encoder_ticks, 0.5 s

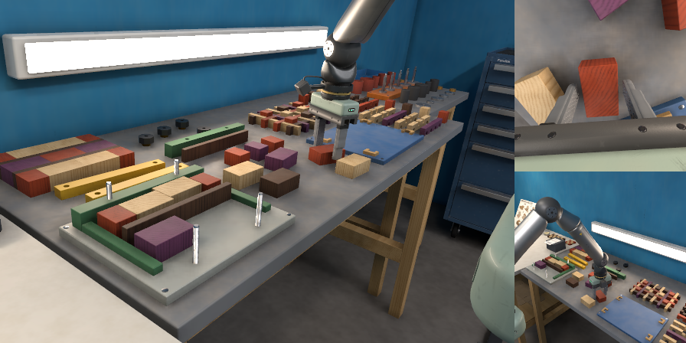R joints 18 41 -3 104 4 35 -92, 524 -179 28, 0 0 -100, 93 -37 0, 58. Torso joints 515. Base. Camera 100 683 351, 54 -75 -38, -79 -60 7
2250,2520,2009,3229,2098,2444,998,58,515,0,0,2048

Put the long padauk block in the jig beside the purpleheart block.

2251,2520,2011,3229,2096,2444,995,33,515,0,0,2048
